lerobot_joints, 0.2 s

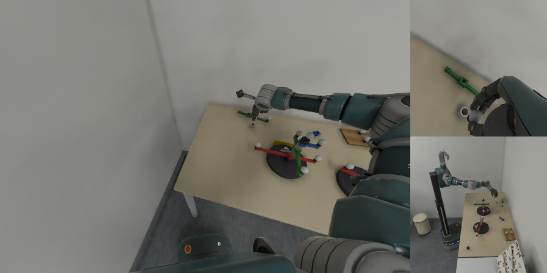R joints 96 57 -116 92 52 -59 84, 618 -341 116, 0 0 -100, 85 -53 0, 16, tips 14 30 124, 24 60 126, 6 63 125, -10 43 56, -22 42 51. Torso joints 794. Base. Head -8 52. Camera 128 -16 628, 61 -8 -79, -14 -99 0
{"j1.pos": 96.1, "j2.pos": 57.5, "j3.pos": -116.1, "j4.pos": 92.2, "j5.pos": 52.5, "j6.pos": -58.7, "j7.pos": 83.6, "grip.pos": 17, "thumb_x.pos": 14.3, "thumb_y.pos": 30.3, "thumb_z.pos": 124.0, "index_x.pos": 23.6, "index_y.pos": 60.2, "index_z.pos": 125.6, "middle_x.pos": 5.5, "middle_y.pos": 62.7, "middle_z.pos": 125.4, "ring_x.pos": -10.0, "ring_y.pos": 42.7, "ring_z.pos": 56.1, "little_x.pos": -21.8, "little_y.pos": 41.9, "little_z.pos": 51.0, "t1.pos": 793.9, "forward.pos": 0.0, "left.pos": 0.0, "turn_left.pos": 0.0, "pan.pos": -8.0, "tilt.pos": 52.0}

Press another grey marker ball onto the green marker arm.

{"j1.pos": 93.0, "j2.pos": 47.9, "j3.pos": -114.4, "j4.pos": 75.5, "j5.pos": 58.7, "j6.pos": -52.1, "j7.pos": 74.5, "grip.pos": 2, "thumb_x.pos": 17.8, "thumb_y.pos": 57.1, "thumb_z.pos": 113.1, "index_x.pos": 20.8, "index_y.pos": 45.4, "index_z.pos": 120.3, "middle_x.pos": 5.3, "middle_y.pos": 48.6, "middle_z.pos": 119.2, "ring_x.pos": -10.5, "ring_y.pos": 42.2, "ring_z.pos": 56.5, "little_x.pos": -21.5, "little_y.pos": 41.9, "little_z.pos": 51.0, "t1.pos": 794.7, "forward.pos": 0.1, "left.pos": -0.3, "turn_left.pos": 0.0, "pan.pos": -7.9, "tilt.pos": 52.0}
